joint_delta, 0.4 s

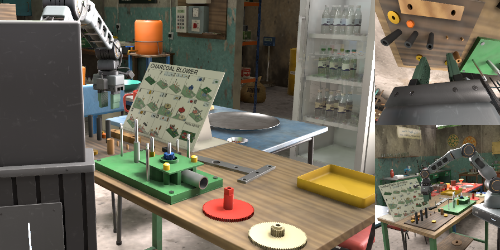R joints 24 31 91 0 60 17, 511 -202 155, -2 0 -100, -66 -75 1, 38. Torso joints 474. Base. Camera -1087 -108 474, 95 -22 -24, -22 -97 1

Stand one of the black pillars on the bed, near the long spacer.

R487542467504487501500 B500500500
